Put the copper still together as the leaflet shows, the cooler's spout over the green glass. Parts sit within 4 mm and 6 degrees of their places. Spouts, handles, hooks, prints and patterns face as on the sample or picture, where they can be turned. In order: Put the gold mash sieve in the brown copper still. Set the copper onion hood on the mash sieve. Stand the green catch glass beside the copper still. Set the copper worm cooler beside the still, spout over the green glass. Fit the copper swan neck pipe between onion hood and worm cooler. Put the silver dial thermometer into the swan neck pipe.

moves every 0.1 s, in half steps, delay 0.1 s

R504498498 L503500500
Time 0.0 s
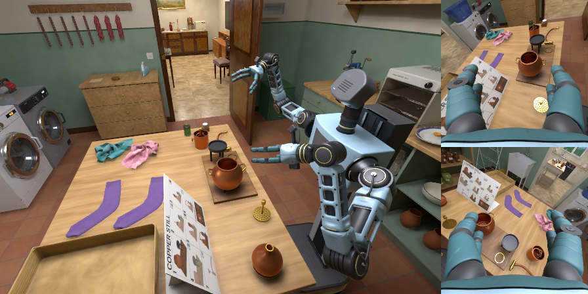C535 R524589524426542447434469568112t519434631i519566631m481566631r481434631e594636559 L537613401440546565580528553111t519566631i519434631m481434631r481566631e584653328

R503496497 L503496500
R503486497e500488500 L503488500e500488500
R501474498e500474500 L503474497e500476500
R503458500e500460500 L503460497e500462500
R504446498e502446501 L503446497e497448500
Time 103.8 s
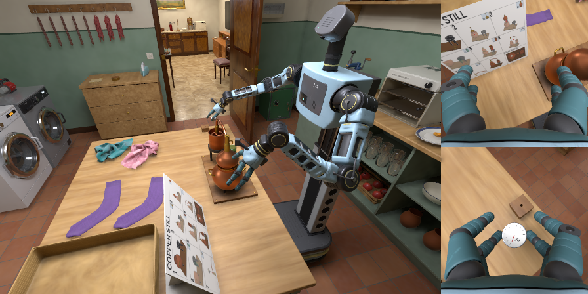C535 R479680612445580526543500590062t518460631i519539631m481527631r481472631e584618599 L509632396441580512518499598111t519574627i519427627m481427627r481573627e604633386

B483565481
B482568480
B482570480
B481571480
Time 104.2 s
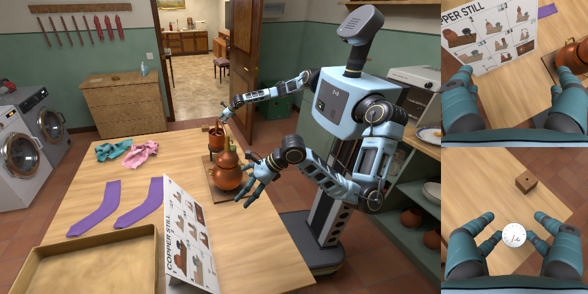C535 R500680591447580530549500587062t518460631i519539631m481527631r481472631e607618569 L517632375442580515524499597111t519574627i519427627m481427627r481573627e611633355

B481571480
B482571480
B483570480
B483567481
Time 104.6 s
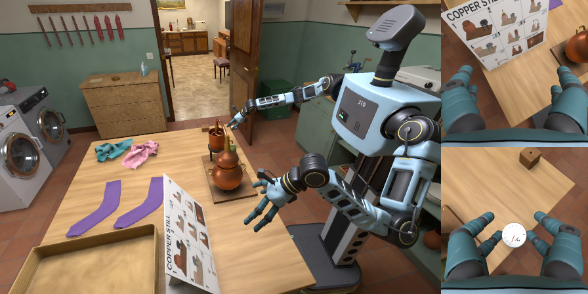C535 R520680570449579533554500584062t518460631i519539631m481527631r481472631e624618542 L523632353443580519530499595111t519574627i519427627m481427627r481573627e616633328

B483564482
B484560483
B485556484
B486551485
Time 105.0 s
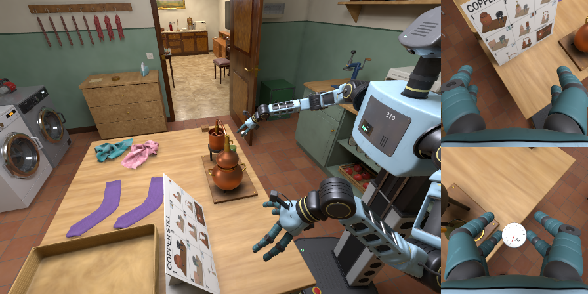C535 R535679551451579536558500581062t518460631i519539631m481527631r481472631e638618518 L527633334444580522535499594111t519574627i519427627m481427627r481573627e619633305

B488545487
B490539489
B491532490
B493525492
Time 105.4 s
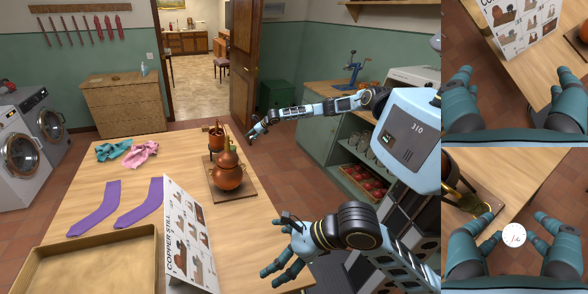C535 R545679538452579537561500579062t518460631i519539631m481527631r481472631e644618505 L529633321445580524538499592111t519574627i519427627m481427627r481573627e620633292

B495518495
B497511497
hold
hold
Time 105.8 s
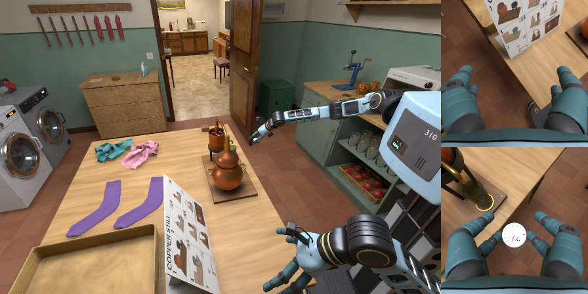C535 R549679532453579538562500578062t518460631i519539631m481527631r481472631e649618497 L530633315445580525540499592111t519574627i519427627m481427627r481573627e620633285

hold
hold
hold
hold
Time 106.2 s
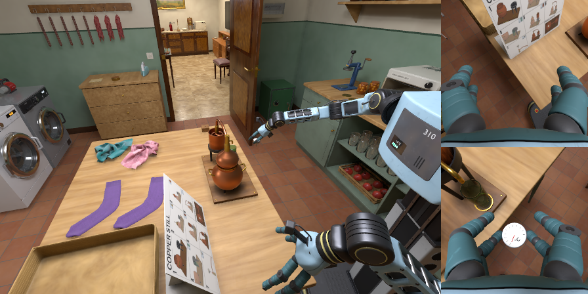C535 R549680533453580538562500578062t518460631i519539631m481527631r481472631e649618497 L530632316445580525540499592111t519574627i519427627m481427627r481573627e620633285

hold
hold
hold
R498490490
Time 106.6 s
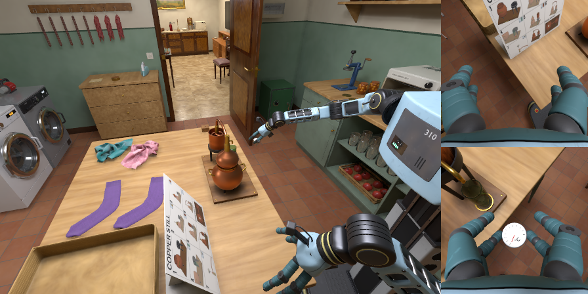C535 R549680532453580538562500578062t518460631i519539631m481527631r481472631e649618497 L530633316445580525540499592111t519574627i519427627m481427627r481573627e620633285

R491478480500498500500
R482458462500496500500
R473440445500492500500
R463422429500490500500
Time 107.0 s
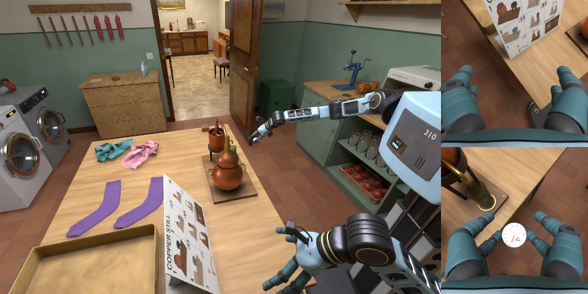C535 R548677530452580537562500579062t518460631i519539631m481527631r481472631e648618497 L530632316445580525540499592111t519574627i519427627m481427627r481573627e620633285

R455410415500490500500
R450400409500490500500
R449398404499488502500
R449396404499488502500
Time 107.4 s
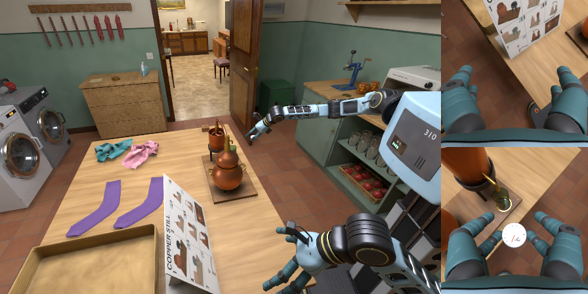C535 R541664518451580535558500582062t518460631i519539631m481527631r481472631e645617497 L530632316445580525540499592111t519574627i519427627m481427627r481573627e620633285

R449396404499488502500e439496484
R449396404499488502500
R449396404500488500500
R449398404500488500500
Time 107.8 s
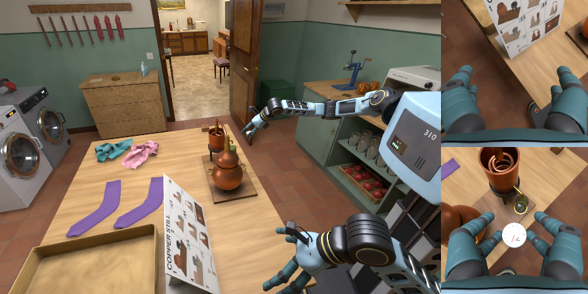C535 R531646501448579531552500586062t518460631i519539631m481527631r481472631e633616493 L530633316445580525540499592111t519574627i519427627m481427627r481573627e620633285

R449396404500488500500
R449396404499488502500
R448398402499488502500
R447402400499486502500
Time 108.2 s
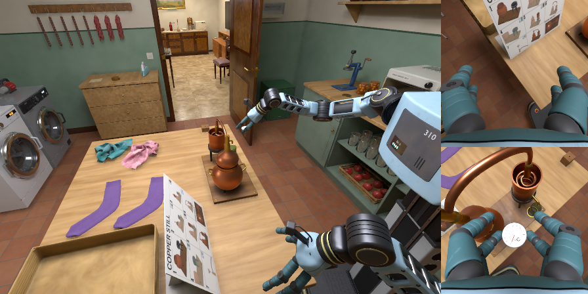C535 R522630486446580528546500589062t518460631i519539631m481527631r481472631e619614487 L530633316445580525540499592111t519574627i519427627m481427627r481573627e620633285

R445408399499486502500
R448424402499488502500e423460440
R453442408500488500500
R462462426
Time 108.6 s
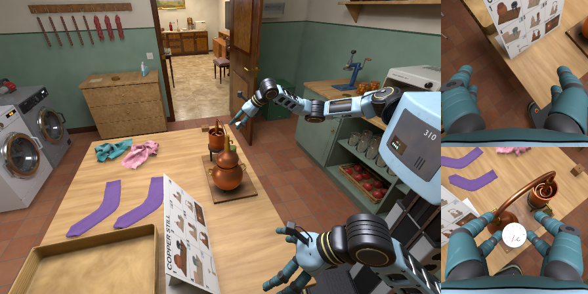C535 R514617472444580524540501591062t518460631i519539631m481527631r481472631e609610479 L530633316445580525540499592111t519574627i519427627m481427627r481573627e620633285

R473478445500492503500
R485488467
hold
hold
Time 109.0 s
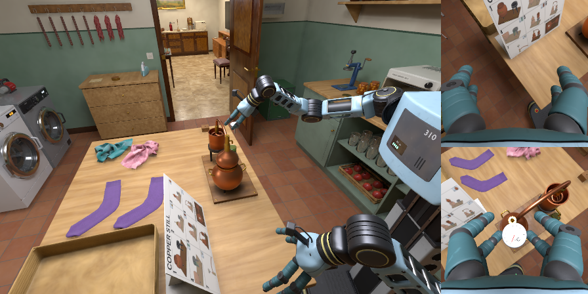C535 R508613461443579522536501593062t518460631i519539631m481527631r481472631e602607473 L530633316445580525540499592111t519574627i519427627m481427627r481573627e620633285

hold
R503500500
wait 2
R502500501
hold
R503500503
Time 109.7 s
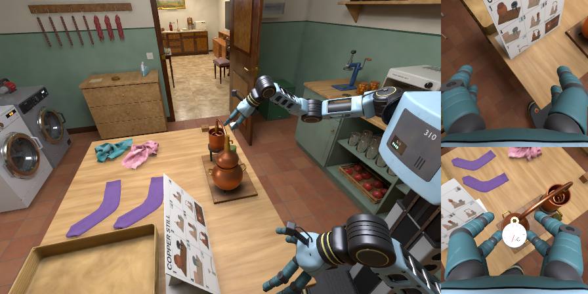C535 R508613461443579521536501593062t518460631i519539631m481527631r481472631e602607473 L530633316445580525540499592111t519574627i519427627m481427627r481573627e620633285

hold
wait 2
R493500502
R482502506500500497500
R468504510
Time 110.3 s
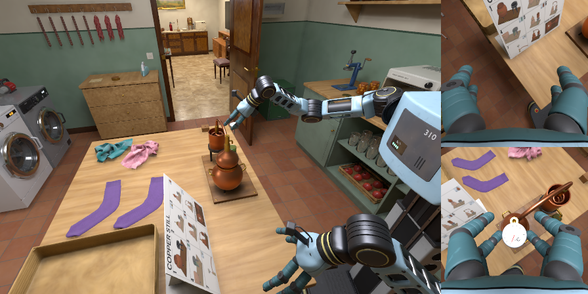C535 R507613461443579521536501593062t518460631i519539631m481527631r481472631e602606472 L530633316445580525540499592111t519574627i519427627m481427627r481573627e620633285

R460508514
R464516512
R475524508
R488528506
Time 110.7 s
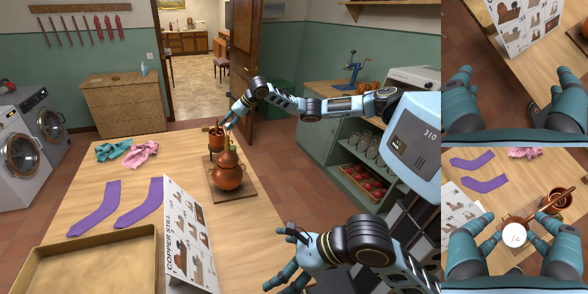C535 R502614463444580521536501593062t518460631i519539631m481527631r481472631e599604470 L530633316445580525540499592111t519574627i519427627m481427627r481573627e620633285

R497530503
R502530501
R503530500
R503530500
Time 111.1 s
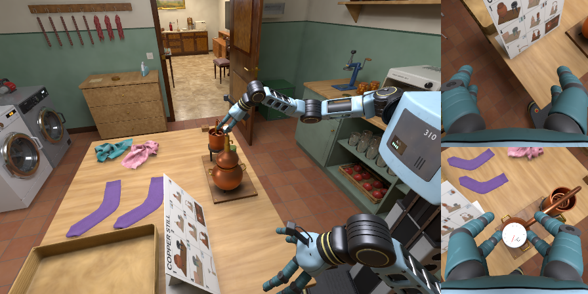C535 R500620464444580521536501593062t518460631i519539631m481527631r481472631e600606469 L530633316445580525540499592111t519574627i519427627m481427627r481573627e620633285

R503526500
hold
R504508501
hold
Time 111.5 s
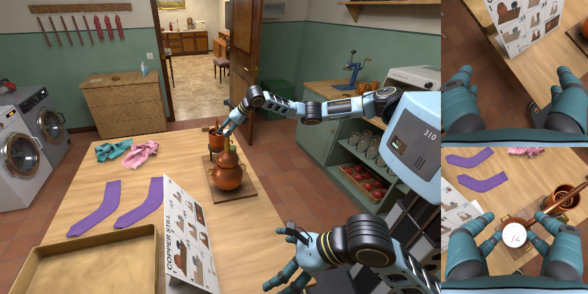C535 R500624464444580521536501593062t518460631i519539631m481527631r481472631e601608469 L530633316445580525540499592111t519574627i519427627m481427627r481573627e620633285

hold
hold
hold
hold
hold
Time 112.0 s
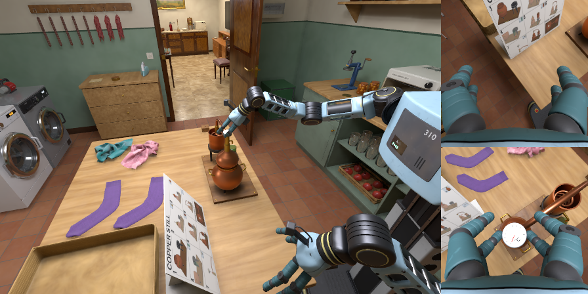C535 R500624464444580521536501593062t518460631i519539631m481527631r481472631e601608469 L530633316445580525540499592111t519574627i519427627m481427627r481573627e620633285

R503496500
hold
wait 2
Rm500509500r500491500
Rm500511500r500489500
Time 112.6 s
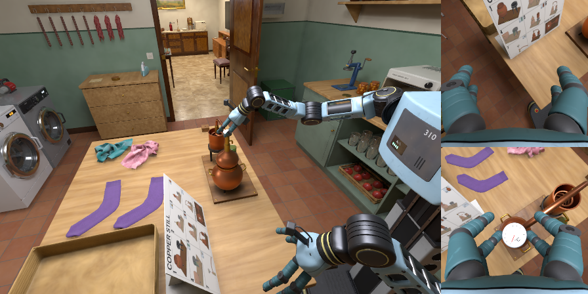C535 R500624464444580521536501593062t518460631i519539631m481528631r481471631e601608469 L530633316445580525540499592111t519574627i519427627m481427627r481573627e620633285

Rm500512500r500488500
Rm500509500r500491500
Rm500502500r500498500
Rr500501500
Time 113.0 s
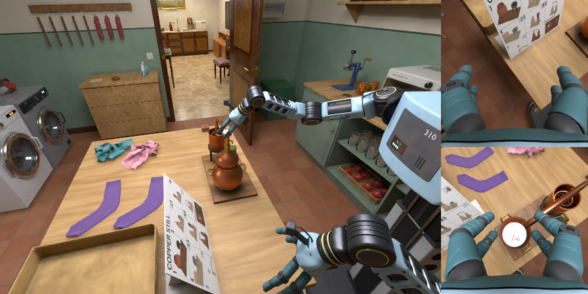C535 R500624464444580521536501593062t518460631i519539631m481539631r481460631e601608469 L530633316445580525540499592111t519574627i519427627m481427627r481573627e620633285

Rm500498500
Rr500502500
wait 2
R507488501
R508474499
R515452497
R523434493e494474508
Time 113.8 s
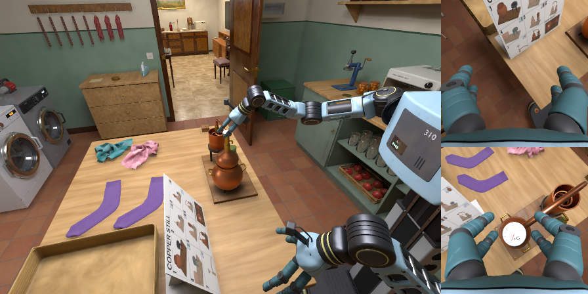C535 R500622464444580521536501593062t518460631i519539631m481537631r481462631e600607469 L530633316445580525540499592111t519574627i519427627m481427627r481573627e620633285

R541420487
R558416480
R570424477
R570434477
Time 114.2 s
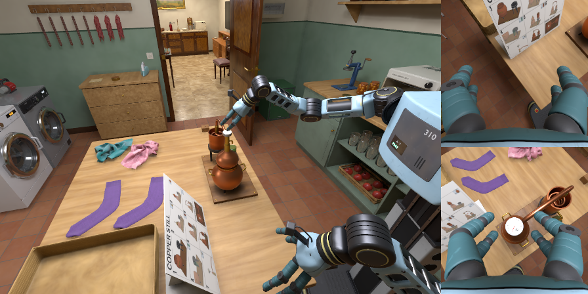C535 R507610461443580521536501593062t518460631i519539631m481537631r481462631e601604472 L530633316445580525540499592111t519574627i519427627m481427627r481573627e620633285

R559452481
R545466485
R528482491
hold
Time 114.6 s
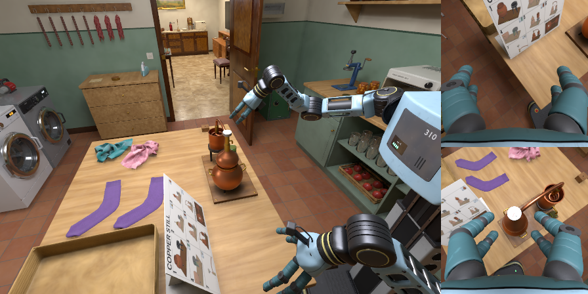C535 R515602458443579521536501593062t518460631i519539631m481537631r481462631e602604474 L530633316445580525540499592111t519574627i519427627m481427627r481573627e620633285

R507496498
hold
hold
hold
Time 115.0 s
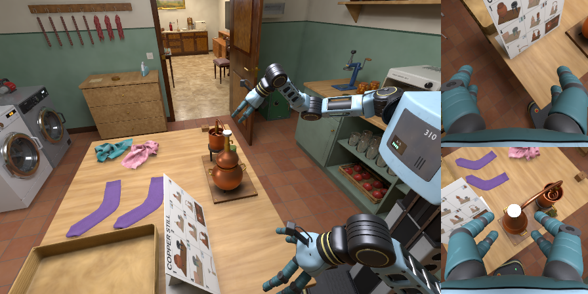C535 R516601458443580521536501593062t518460631i519539631m481537631r481462631e602604474 L530633316445580525540499592111t519574627i519427627m481427627r481573627e620633285

hold
hold
hold
hold
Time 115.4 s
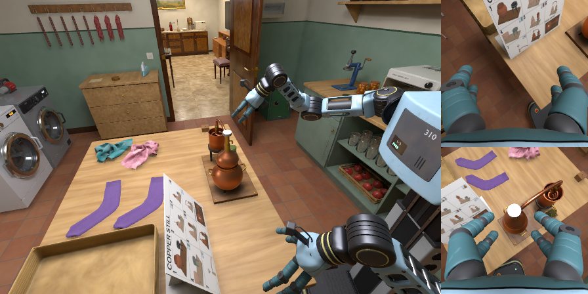C535 R516601458444580521536501593062t518460631i519539631m481537631r481462631e602604474 L530633316445580525540499592111t519574627i519427627m481427627r481573627e620633285

hold
hold
hold
hold
